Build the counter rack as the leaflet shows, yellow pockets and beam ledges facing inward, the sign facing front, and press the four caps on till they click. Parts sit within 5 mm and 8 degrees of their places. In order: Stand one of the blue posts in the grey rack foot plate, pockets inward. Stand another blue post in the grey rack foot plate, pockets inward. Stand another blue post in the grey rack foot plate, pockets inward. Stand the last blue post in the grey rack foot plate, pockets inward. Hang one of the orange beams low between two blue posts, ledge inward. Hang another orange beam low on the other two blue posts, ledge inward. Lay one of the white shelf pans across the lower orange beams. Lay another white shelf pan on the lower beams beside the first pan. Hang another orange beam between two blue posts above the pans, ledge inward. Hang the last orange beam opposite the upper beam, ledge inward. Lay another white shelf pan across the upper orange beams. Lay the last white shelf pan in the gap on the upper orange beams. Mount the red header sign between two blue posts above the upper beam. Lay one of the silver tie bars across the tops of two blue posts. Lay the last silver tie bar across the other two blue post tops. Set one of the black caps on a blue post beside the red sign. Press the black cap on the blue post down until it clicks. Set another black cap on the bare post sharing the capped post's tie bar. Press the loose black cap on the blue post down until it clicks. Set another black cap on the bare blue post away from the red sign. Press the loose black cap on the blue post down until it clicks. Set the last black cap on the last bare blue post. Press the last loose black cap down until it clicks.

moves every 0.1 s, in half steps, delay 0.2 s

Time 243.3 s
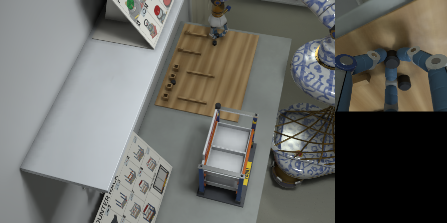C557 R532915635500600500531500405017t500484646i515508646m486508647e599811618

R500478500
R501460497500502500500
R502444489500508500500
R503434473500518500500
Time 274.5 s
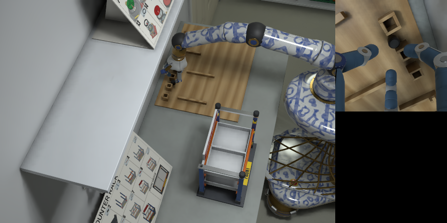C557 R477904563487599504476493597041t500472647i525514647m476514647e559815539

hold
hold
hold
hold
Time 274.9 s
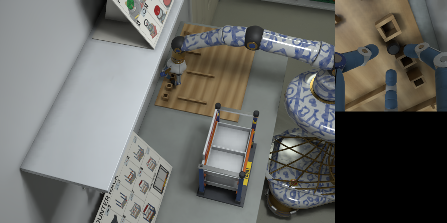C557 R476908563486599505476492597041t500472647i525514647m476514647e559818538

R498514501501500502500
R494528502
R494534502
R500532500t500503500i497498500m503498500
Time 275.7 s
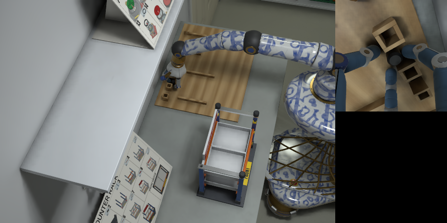C557 R475915563485599505476492597034t500475647i522512647m479512647e558824538

Rt500506500i494497500m505497500
Rt500506500i494497500m505497500
Rt500506500i494497500m505497500
Rt500506499i499499499m501499499
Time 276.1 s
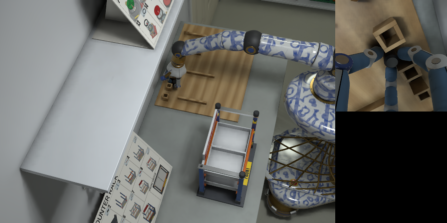C557 R475915563485599505476492597023t500479647i517509647m483509647e558824539

Rt500504498i495497497m504498497
Rt500506497i491495495m509495495
Rt500509495i487492493m513493493
hold
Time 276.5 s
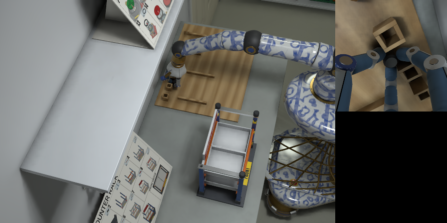C557 R475915563485599505476492597018t500482647i514508647m485508647e558824539

hold
hold
R500478500
R501456497
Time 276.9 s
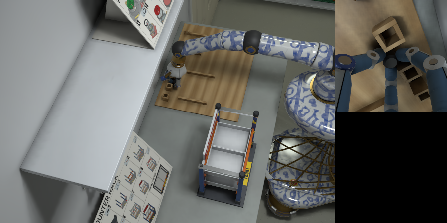C557 R475915563485599505476492597016t500483646i513508647m486508646e558824539

R504438486500496500500
R504428469500490500500
R510422444499486498500
R515420423499482498500
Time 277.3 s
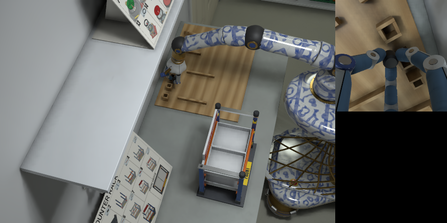C557 R476905561485599505474491596016t500483646i513508647m486508646e559817538

R519426409499480498500
R518434400499478498500e522428465
R519438396501478496500e523440462
R521440395501480496500
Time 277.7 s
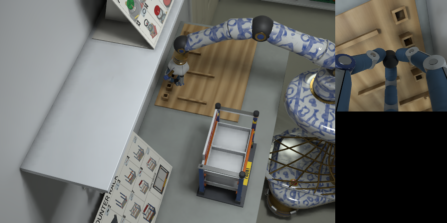C557 R479889544484599503461491592016t500483646i513508647m486508646e562798531

R520444393499480498500
R520444393497478499500
R521444395499478498500
R521444397499478498500
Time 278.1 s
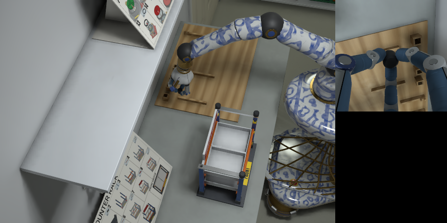C557 R483876521485599501447492584016t500483646i513508647m486508646e567785522

R521444395499478498500
R521446395499478498500
R521446395499478498500
R521446395497478499500
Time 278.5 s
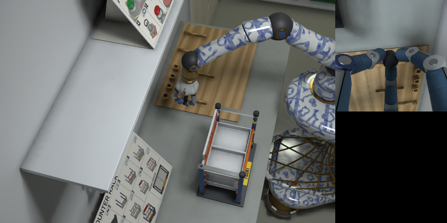C557 R488864498486599498434492574016t500483646i513508647m486508646e572777513

R521444395497478499500
R521446395500478500500
R522448393500478500500
R522450393498478501500
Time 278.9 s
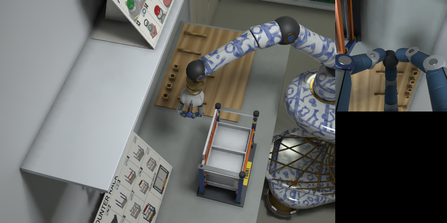C557 R493852475487599496422493562016t500483646i513508647m486508646e576774505

R521454391498476501500
R521460389500476500500i487493493m511495495
R520470387500476500500
R518482388498476501500
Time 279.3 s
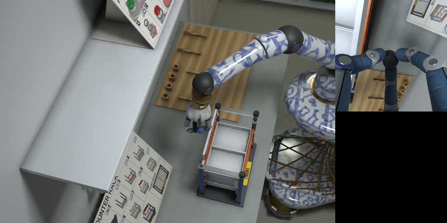C557 R497841451488599493412492547016t500483646i513508647m486508646e577774495

R511506399498478501500
R502530415498480501500
R496542444498488501500
R495540472
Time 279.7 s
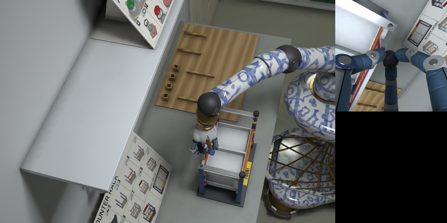C557 R500840428489599491405492532016t500483646i513508647m486508646e575783482

R497522491
hold
R498500501
hold
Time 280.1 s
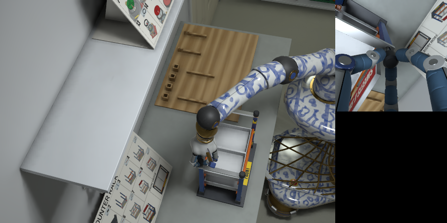C557 R500847423489599490404492529016t500483646i513508647m486508646e572791476

hold
R502500499
R504502499501498502500
R506506498
R506508498501498502500
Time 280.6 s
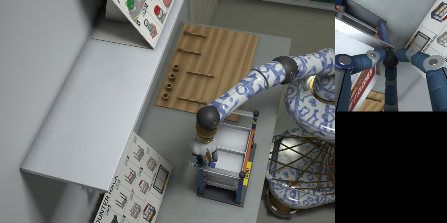C557 R499847423489599490404492529016t500483646i513508647m486508646e572791476

R502508499
R502508499
R500510500
R500510500
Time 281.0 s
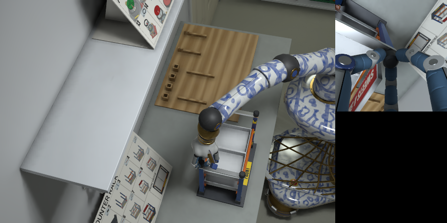C557 R500848422488599490404491527016t500483646i513508647m486508646e573789477

R500510500
R500510500
R501508502
R501504502
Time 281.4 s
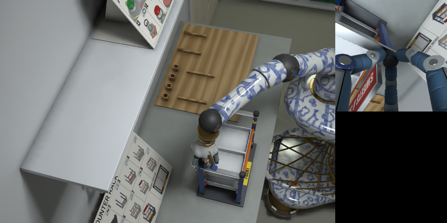C557 R500851422488599490404491527016t500483646i513508647m486508646e573789477

R500502500
hold
hold
Rt500506497i491494495m509496496
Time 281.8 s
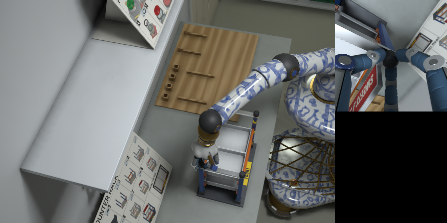C557 R500852422488599490404491527016t500483646i513508647m486508646e573789477

Rt500502499i497498499m503499499
Rt500499500i501500500m499500500
Rt500499500i501501500m499501500
Rt500498500i501501500m498501500
Rt500498500i502501500m498501500
Rt500495500i503502500m497502500
hold
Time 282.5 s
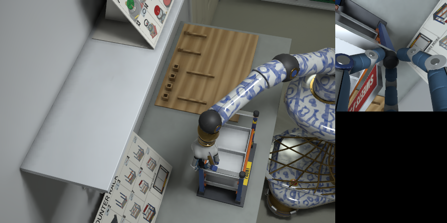C557 R500852422488599490404491527020t500482646i515509647m484509647e573789477

Rt500495501
hold
Rt500497501
R500496500
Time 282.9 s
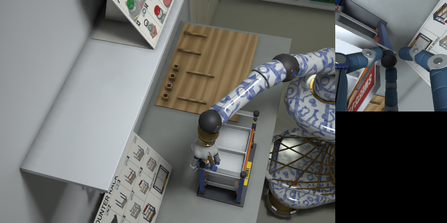C557 R500852422488599490404491527027t500478646i518511647m481511647e573789477

R500492500501500502500
R500488500t500500501i501501500
R502486499t500502500i497498500m502498500
R500488500t500505500i495496500m504497500
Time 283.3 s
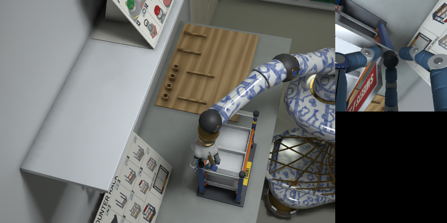C557 R500851422488599490404491527029t500476646i518511647m481511647e573789477

R500488500t500506500m504497500
R501488502t500505500i495496500m505498500
R501488502t500505500i495497500m505498500
R498490501t500505500i494497500m505498500
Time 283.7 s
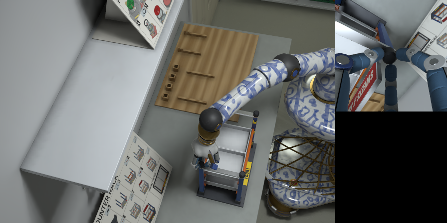C557 R500848422487599490404490527019t500481647i514508647m485508647e574788477

R498494501t500505500i494497499m505497500
R500500500501500502500t500505500i494497499m505497500
R500504500t500505500m505497500
R500506500t500505500i497498500m505497500
